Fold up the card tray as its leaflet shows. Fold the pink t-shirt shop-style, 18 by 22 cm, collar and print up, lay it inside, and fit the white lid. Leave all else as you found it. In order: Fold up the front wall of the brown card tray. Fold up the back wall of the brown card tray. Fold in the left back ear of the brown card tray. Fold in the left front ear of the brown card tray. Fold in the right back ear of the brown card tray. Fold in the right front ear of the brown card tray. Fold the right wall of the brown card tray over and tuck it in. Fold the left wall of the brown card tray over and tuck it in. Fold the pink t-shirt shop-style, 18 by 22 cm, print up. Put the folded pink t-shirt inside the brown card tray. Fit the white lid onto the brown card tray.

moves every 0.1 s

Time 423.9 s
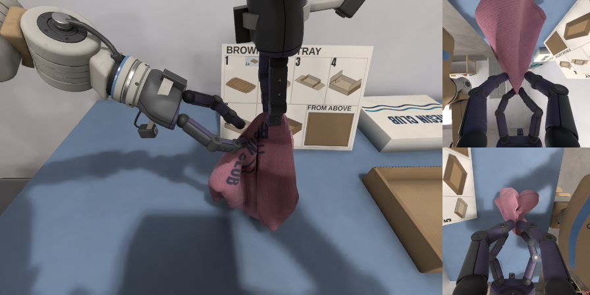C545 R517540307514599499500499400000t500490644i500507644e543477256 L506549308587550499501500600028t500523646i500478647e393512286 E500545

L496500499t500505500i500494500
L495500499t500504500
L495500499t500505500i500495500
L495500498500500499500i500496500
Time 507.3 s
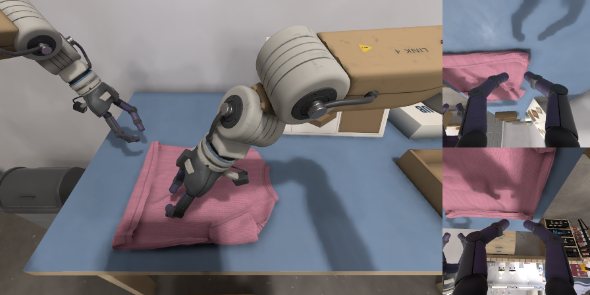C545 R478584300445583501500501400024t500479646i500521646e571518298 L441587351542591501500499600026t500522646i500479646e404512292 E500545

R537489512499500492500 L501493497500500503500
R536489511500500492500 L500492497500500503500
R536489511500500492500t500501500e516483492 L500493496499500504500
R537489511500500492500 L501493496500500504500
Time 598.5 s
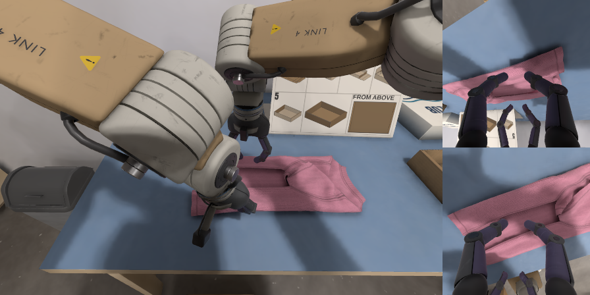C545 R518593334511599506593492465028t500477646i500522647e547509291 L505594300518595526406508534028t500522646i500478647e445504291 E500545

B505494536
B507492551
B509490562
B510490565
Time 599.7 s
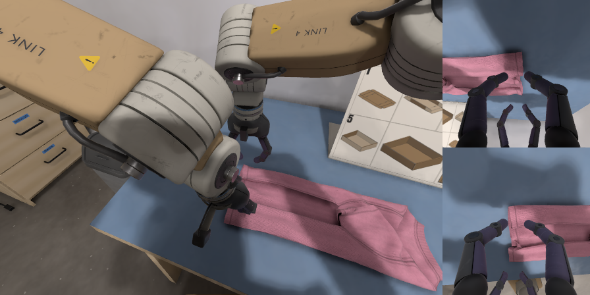C545 R518593334511599506593492465028t500477646i500522647e547509291 L505594300518595526406508534028t500522646i500478647e446504291 E500545

hold
R500503499 L500503499
R500507499 L501507499
R499512499 L502511499
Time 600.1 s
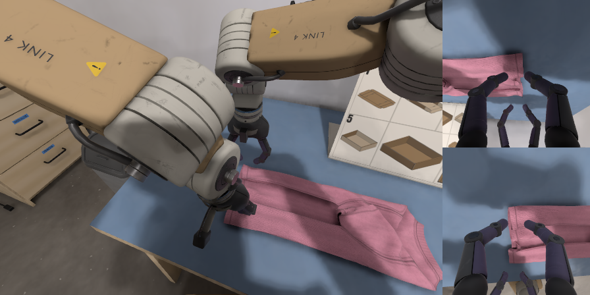C545 R518595334511599506593492465028t500477646i500522647e547511292 L505595300518595526406508534028t500522646i500478647e446505291 E500545

R499515499 L502515499500500499500
R499517499500500499500 L501517499
R499516499 L501516499
R499514498 L501513498
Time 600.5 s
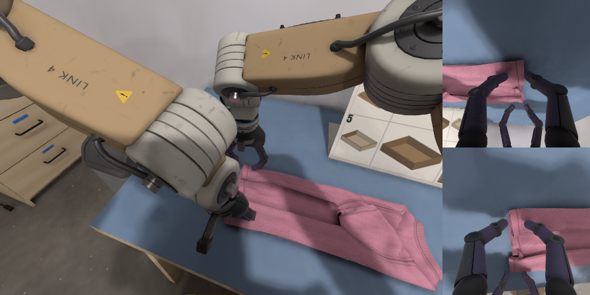C545 R517603334512599505593490465028t500477646i500522647e546515293 L505603300519595526406509534028t500522646i500478647e448510293 E500545

R500509498 L502509498
R500504499500500500500 L501504499
hold
hold
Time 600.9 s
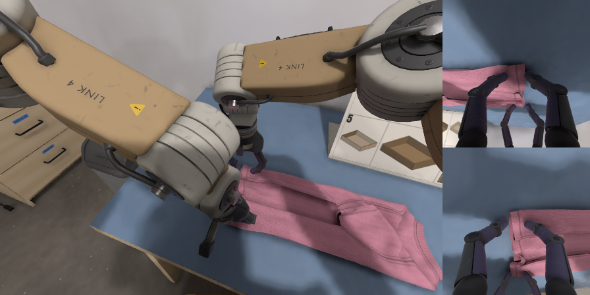C545 R517606334512599505593490465028t500477646i500522647e545517293 L506606300519595526406509534028t500522646i500478647e449512294 E500545

hold
hold
hold
R500498499
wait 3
R500500499
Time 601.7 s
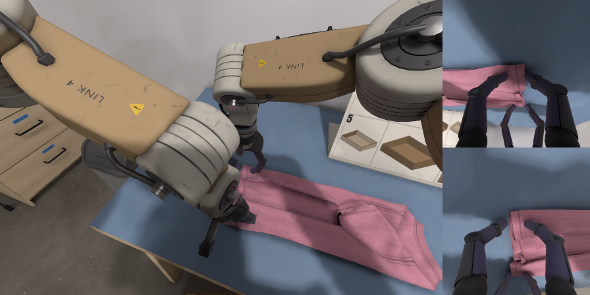C545 R517605334512599505593490465028t500477646i500522647e545517293 L506606300519595526406509534028t500522646i500478647e449512294 E500545

R500501499 L500500499
R500501498 L500501499
R501501498 L500501499
R501502498 L501501499
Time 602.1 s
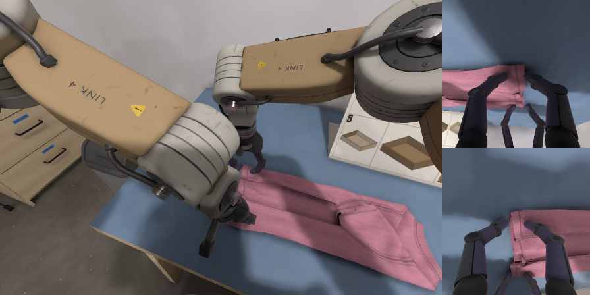C545 R517606335512599505593491465028t500477646i500522647e545518294 L506606300519595526406509534028t500522646i500478647e449512294 E500545

R501503499
R501502499 Lt500501500
L500501500
hold
Lt500501500
R502501498t500502500i500496499 L501501499t500498500i500505499
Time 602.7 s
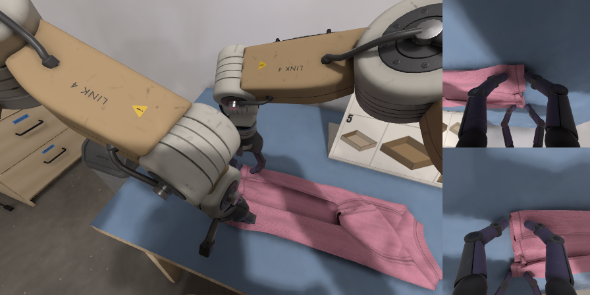C545 R516606335512599505593491465027t500478646i500522647e545518294 L506606300519595526406509534028t500522646i500478647e449513295 E500545

R503501498t500505498i500491497 L502501499t500493498i500511497
R503502498t500511496i500483494 Lt500487496i500520493
R503501497t500517494i500476490 L503500498t500480492i500528487
Rt500521491i500471485 L502499498i500522490
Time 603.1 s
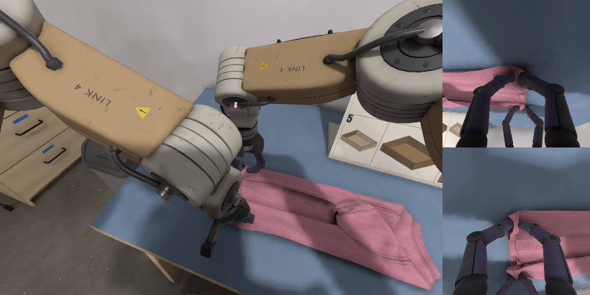C545 R517607334512599505593491465001t500488642i500507641e546518294 L507607300519595526406509534002t500511643i500493642e450513294 E500545

R502499498t500515494i500480490 L502500498t500493498i500509497
R502500498t500513495i500482492 Lt500499501i500501501
R503501498t500511496i500484493 L502500498
R503502498t500514494i500481491 L502500499t500495499i500505499
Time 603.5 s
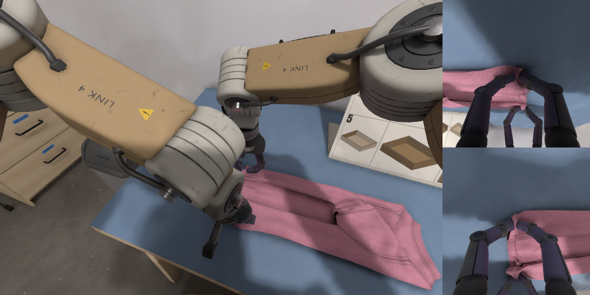C545 R518607334512599505593491465000t500489643i500506642e547518294 L507607300519595526406509534003t500512644i500492643e451513294 E500545

R503503498i500482491 L502501499t500493498i500508497
R503502498499500500500t500518491i500476486 L502501498t500488495i500515493
R504502497 L503501498t500486494i500518491
Rt500524487i500469479 L503501498t500479489i500527483
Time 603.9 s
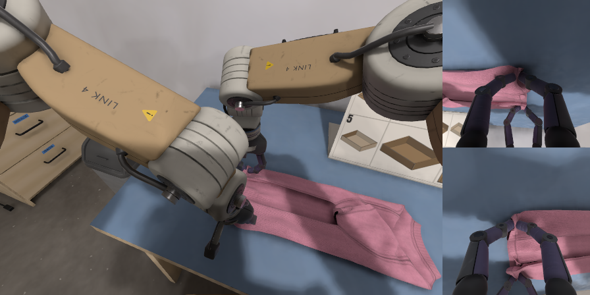C545 R519607334512599505593491465000t500490643i500506642e548517295 L508607299519595526406509534001t500511644i500493643e452513294 E500545

R503501498t500525486i500467478 L503501498t500475486i500532478
R503501498t500525485i500467477 L503501498t500474484i500535476
R504502497 L503500498t500473484i500535475
hold
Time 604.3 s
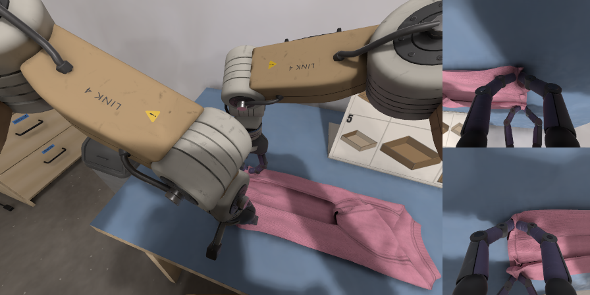C545 R520607334512599505593491465000t500490643i500506642e549517295 L509607299519595526406509534000t500510644i500493643e452513294 E500545

R502501498t500525485 L502501499
R501501498
hold
R501502498
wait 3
Le498506503
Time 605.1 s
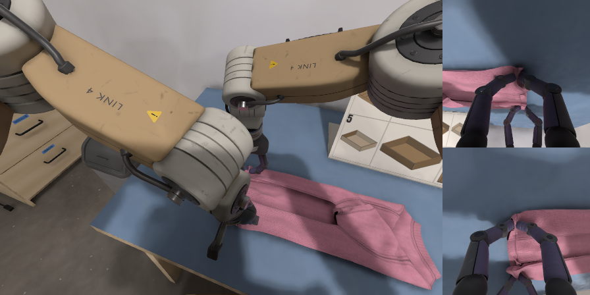C545 R520607334512599505593491465000t500490643i500506642e549517295 L509607299519595526406509534000t500510644i500493643e452514294 E500545

Le495512506
L500500499500501500500e494517508
R501500498
R502498498 L501498499
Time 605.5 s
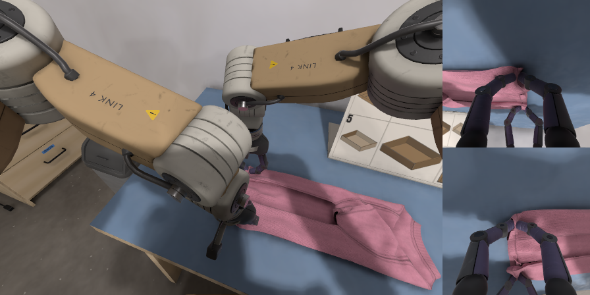C545 R520607334512599505593491465000t500490643i500506642e549517295 L509607299519595526407509535000t500510644i500493643e451518296 E500545

R502496498 L502495498500500500500
R502492498500500499500 L502493498500500499500
R502490498 L501492499t500479488i500529482
R502489499 L501491499500500499500t500484493i500522489
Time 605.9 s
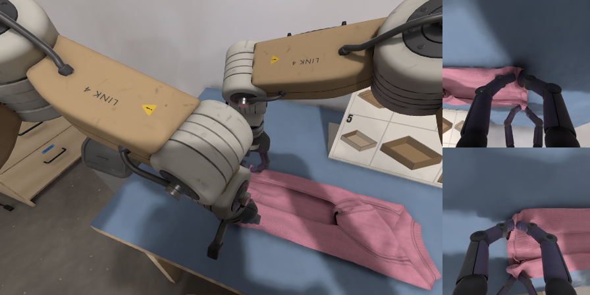C545 R520605333513599505593490465000t500490643i500506642e549515294 L510605299520595526407510535000t500510644i500493643e450517295 E500545

R505488498500500499500 L504489498499500499500t500489495i500515493e498492498
R509485496499500498500 L508485496499500498500
R512482495499500497500 L511483495499500498500t500488495i500516493
R513482495499500497500 L512482495499500498500
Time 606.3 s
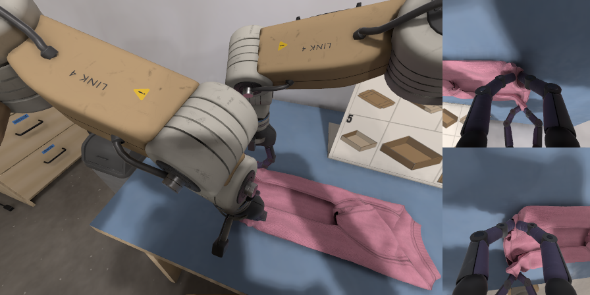C545 R524599332515599504593487465000t500490643i500506642e551511293 L513599298522594524407513535001t500510645i500493644e451513294 E500545

R513483495499500497500 L512482495499500497500i500516492
R513483495498500497500 L513482495499500496500t500487494i500517492
R514482495498500496500 L513483495499501496500
R515482494498500495500 L514483495499501496500
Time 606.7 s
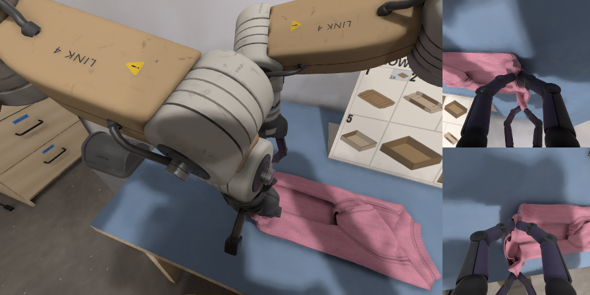C545 R530592331520598502592482466000t500490643i500506642e552506291 L519592296527594523408518535001t500510645i500493644e451510292 E500545

R515483493498500495500e497487491 L514483495498500495500
R515483493498500495500 L515483494498500495500
R515483494499500496500 L514484494499500496500
R515484495499500496500 L514485495499500496500
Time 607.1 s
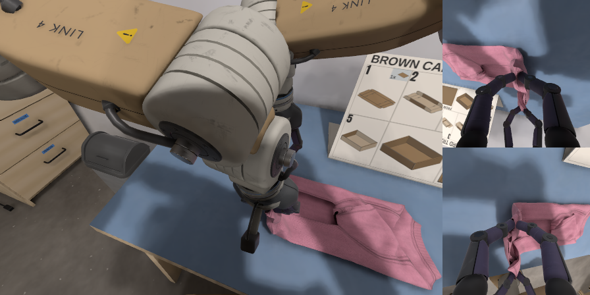C545 R536584329526597500591476467000t500490643i500506642e553500288 L525585294533592520409525534001t500510645i500493645e452508291 E500545

R515486494498500495500 L515485494498500495500
R514487494498500495500e493492492 L514486494498500495500
R512488495498500496500e494491492 L512488495499500496500e503504500
R510490495499500497500 L509491496500500497500e503506502
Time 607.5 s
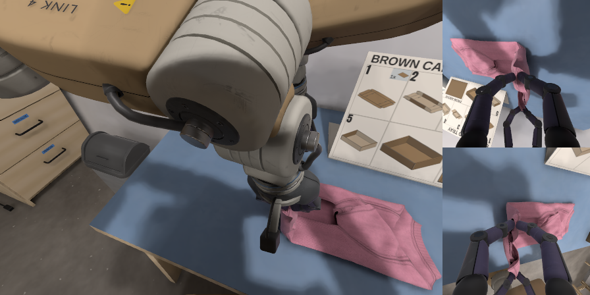C545 R543579327532595497589469467000t500490643i500506642e552496285 L531579292539590518411531534001t500510645i500492645e454508290 E500545

R506494496499500498500 L506494498500500498500e500506503
R503497498 L502497499
R500499499500500499500
hold
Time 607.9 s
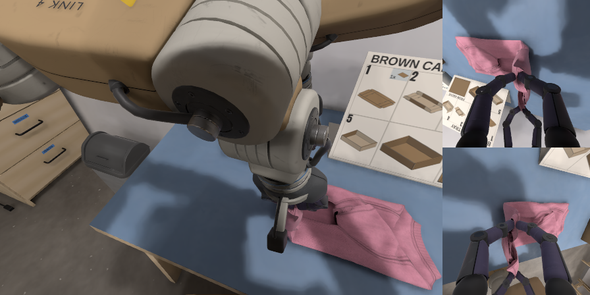C545 R544578326534594497589467468000t500490643i500506642e551495284 L533578292540590518412533534001t500510645i500492645e454509291 E500545

hold
hold
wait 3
B500499501
B497493501
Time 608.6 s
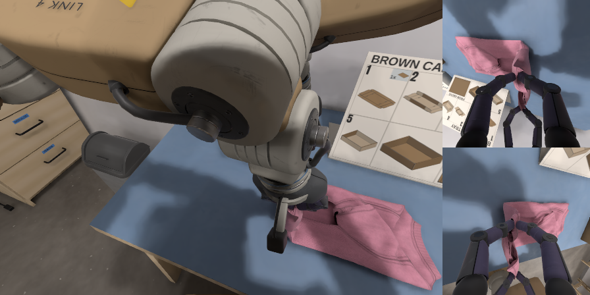C545 R544578326534594497589467468000t500490643i500506642e551495284 L533578292540590518412533534001t500510645i500492645e454509291 E500545

B493481500
B489469500
B486460500
B483452500
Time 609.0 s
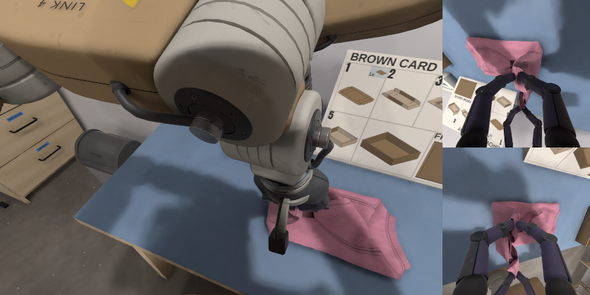C545 R545578326534594497589467468000t500490643i500506642e549495285 L533578291540590518412533534001t500510645i500492645e452509291 E500545

R500499499 B482448500
B482447501
B482450501
B484454500
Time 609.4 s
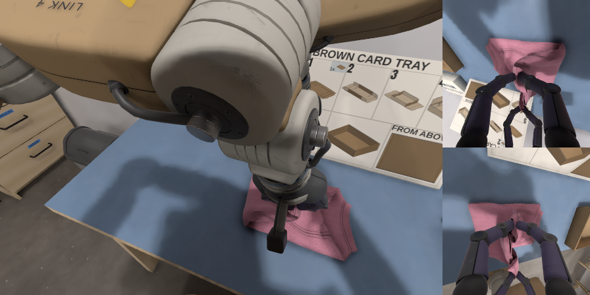C545 R544578326534594497589467468000t500490643i500506642e548495285 L533578292540590518412532534001t500510645i500492645e451509292 E500545

B487463500
B490473500
B495486500
hold
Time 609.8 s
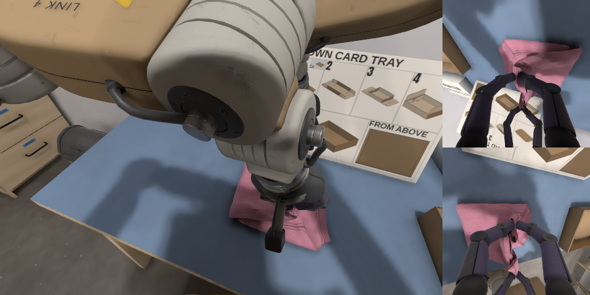C545 R543578326534594497589467468000t500490643i500506642e549496284 L532578292540590518412532534001t500510645i500492645e453509291 E500545

hold
hold
L501499498500500500500
hold
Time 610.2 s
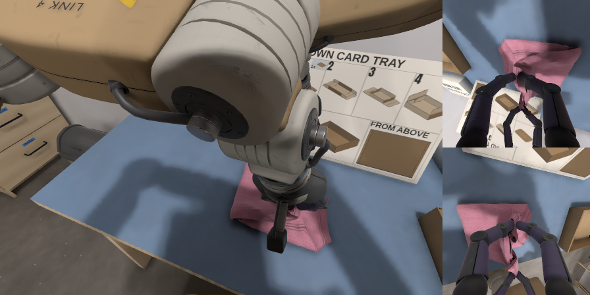C545 R544578326534594497589467468000t500490643i500506642e551495284 L533578292540590518412533534001t500510645i500492645e454509291 E500545

hold
hold
R502502498500500499500 L501502498500500499500
R504505497500500498500 L504505497499500498500
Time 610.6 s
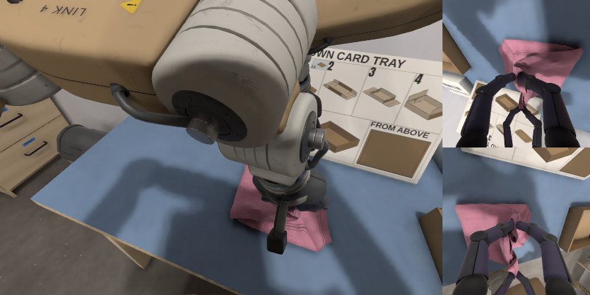C545 R545579326535594497588466468000t500490643i500506642e551495284 L533579291541589518412534534001t500510645i500492645e454509291 E500545

R507509496499500497500 L507508496499500497500
R509511495499500497500 L509511496499500496500
R510513494499501497500 L510513495498500495500
R510513495499501496500 L509512496498499495500i500518491
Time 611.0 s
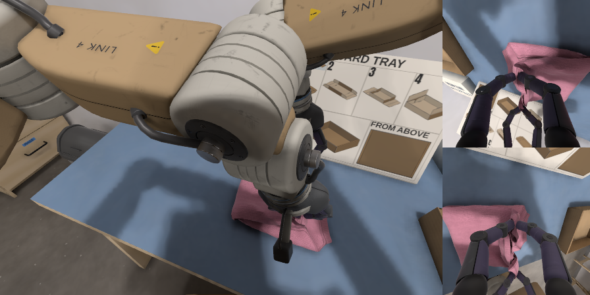C545 R549584324539592495587462467000t500490643i500506642e552497286 L538584290546587515414540532001t500510645i500492645e455514293 E500545

R509514495499500496500 L509513496498499495500
R508514496499500496500 L508514496499500495500
R508514496499500496500 L507514496499500495500
R508515496499500496500 L507515496498500495500
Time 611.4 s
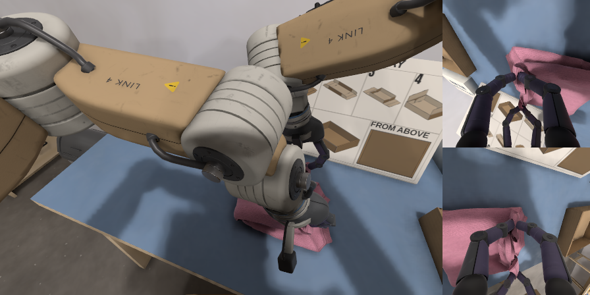C545 R553591323544589493584456468000t500490643i500506642e552501288 L541591289552584514417546531001t500510645i500492645e456521295 E500545

R507515496499500497500 L505515497498500495500
R505515497499500497500 L505515498499500496500
R504515497499500497500 L504515497499500497500
R504514497499500497500 L504515497499500497500
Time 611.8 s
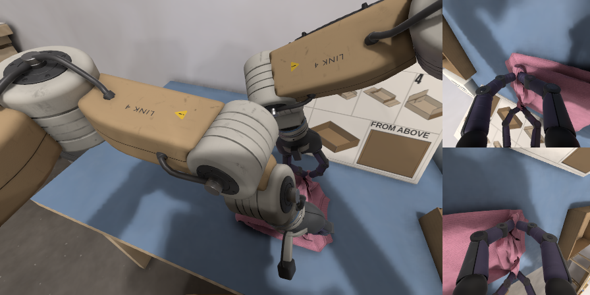C545 R555598322548587491582452469000t500490643i500506642e551506291 L544598288556582512419551530001t500510645i500492645e455528296 E500545

R504512497 L502512498
R502508498500500498500 L502508498500500498500
R501504498 L501504498
hold
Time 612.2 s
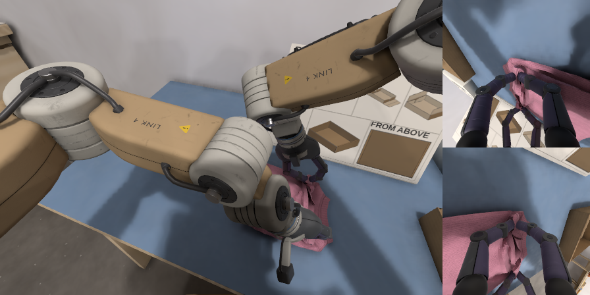C545 R556601322550586491581450469000t500490643i500506642e550510292 L545602288558581512420553530001t500510645i500492645e455533297 E500545

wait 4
R501498499
hold
hold
hold
R500499498t500523487i500469480 Lt500488495i500516492
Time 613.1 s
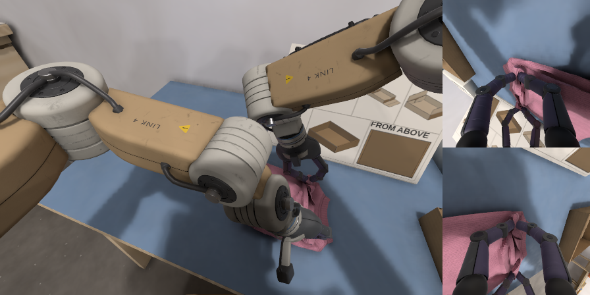C545 R557601322550586491581450469000t500490643i500506642e550509292 L545601288558581512420553530001t500510645i500492645e455533297 E500545

R500498497t500512495i500484492 L500499498t500495498i500507497
R500498497499500500500t500498501i500503502 L501498497t500503501i500497501
R500498497t500492503i500511504 L501498497500501500500t500507501i500491502
R500498496t500491503i500513504 L501498497t500508501i500491502
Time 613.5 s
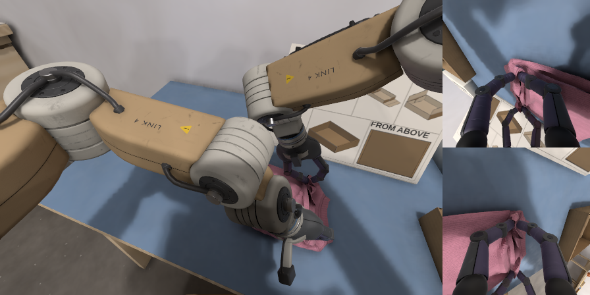C545 R557601321550586490581450470005t500488644i500509644e550509292 L545601287558581511421553530007t500513646i500489646e455533297 E500545

R500497496t500491502 L500497497i500492501
R500497497i500504501 L500497498i500497500
R500497497t500496501 L500497498t500502500i500498500
R500497497i500499500 L500497498t500501500
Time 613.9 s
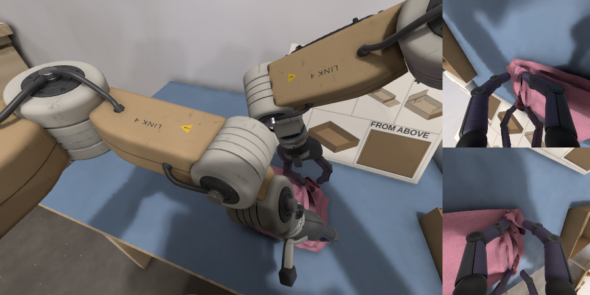C545 R557600320550586490581450470022t500480646i500518647e551508292 L546601286558581511421553530019t500518646i500482647e456532297 E500545

R500497498t500499501 L500497498
hold
Rt500501500
Rt500501499
Rt500501499
hold
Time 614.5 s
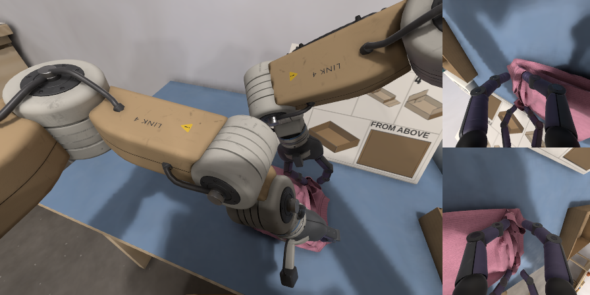C545 R557600320550586490581450470019t500481646i500518647e551508292 L546600286558581511421553530020t500519646i500482647e456532297 E500545

Rt500501500
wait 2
R499496499i500501500 L499495499
R498492499501500501500t500498500 L498492500500500501500t500501500i500499500
R497488500501500502500 L496488500501500502500e501486498
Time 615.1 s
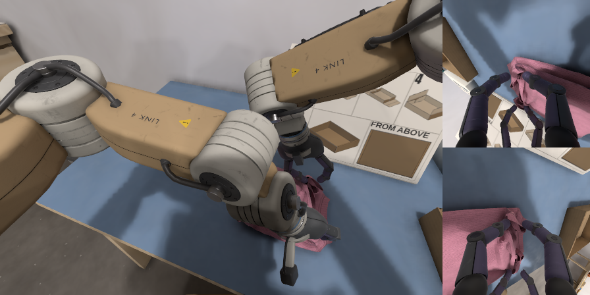C545 R556598320549587491582451469021t500481646i500518647e551507291 L545598286557581511420552530021t500519646i500481647e456531296 E500545

R497485500501500503500i500502500 L496485500501500503500t500501500i500499500
R496484500501500503500 L496484500501500503500i500499500
R495485501501500503500t500499500i500502500 L495485501501499503500t500502500i500498500e501492498
R489486503502500504500 L489486503502499505500e498492499
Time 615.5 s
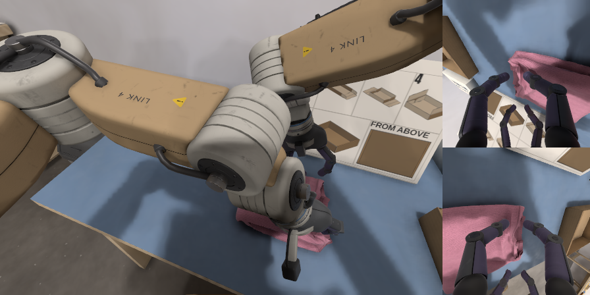C545 R554592321545589492584455469024t500479646i500520647e553502289 L543592287553584513417548530024t500521646i500480647e456524295 E500545

R482488505503500506500t500497500i500503500 L482488507503500507500t500503500i500497500
R478490506503500508500t500498500 L478491508503500509500
R476491508503500509500t500497500i500503500 L475491509504500510500t500503500i500497500
R475491508504500510500 L474491510504500510500
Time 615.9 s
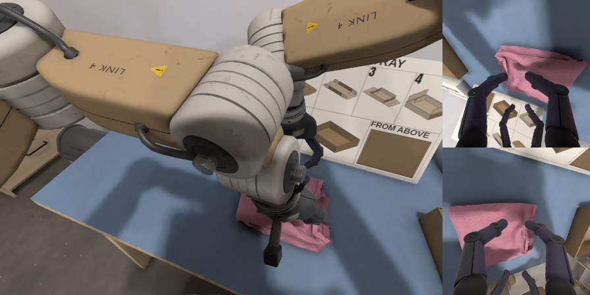C545 R544588325534594497588467467030t500476646i500523647e553500288 L533588291542589518412535533030t500524646i500477647e455518294 E500545

R475492508504500510500t500498500i500502500 L475492510504500510500t500502500i500498500e494479495
R475495508504500509500 L475495509503500510500i500498500e495477493
R475498507503500509500t500498500i500502500 L475498509503500510500t500502500i500498500e496478492
R475500507503500509500 L475500509504500510500e497483493
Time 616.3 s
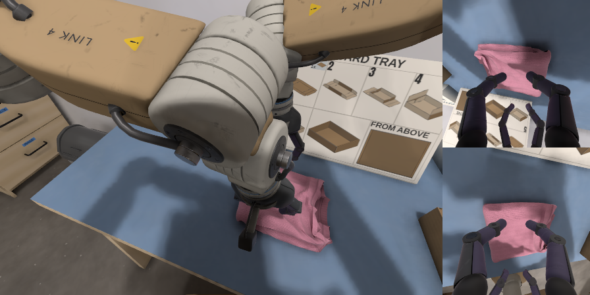C545 R533587329521598501592481466034t500474646i500525647e554500288 L522587296529593522408521535035t500526646i500475647e452509292 E500545

R476500508504500509500t500498500i500502500 L476500508504500510500t500502500i500498500e499486493
R475500508504500509500 L476499509504499510500e499487494
R476499507504500509500t500498500i500502500 L476499509503499510500t500502500i500498500e499487493
R476500507504500510500 L476500508503500510500t500501500e499489494
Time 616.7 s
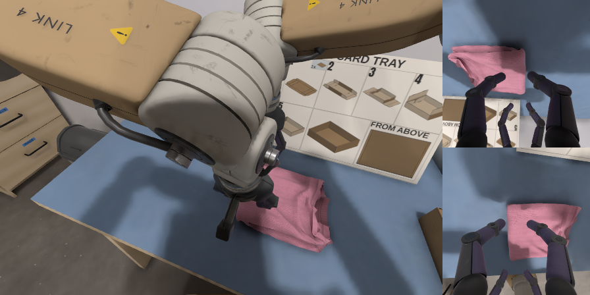C545 R522588333508599507594495465038t500472646i500527647e554501289 L511588300516595527406505535039t500528646i500473647e452503289 E500545

R476501507504500510500t500498500i500502500 L476501508504500510500t500501500i500498500e500489493
R476500507503500510500t500499500 L476500509504500510500e501491494
R477500506503500510500t500499500 L477500508503500510500t500501500
R481500506503500508500 L481500507503500508500
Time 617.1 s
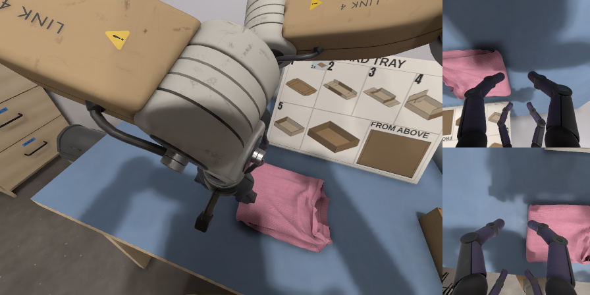C545 R512589336494599511593510465041t500471646i500528647e556504291 L501588304502595532407491535041t500529646i500471647e452499286 E500545

R487500504503500506500 L486500505502500505500e500503502
R493499501 L493499502501500503500e500504503
L498499499
hold
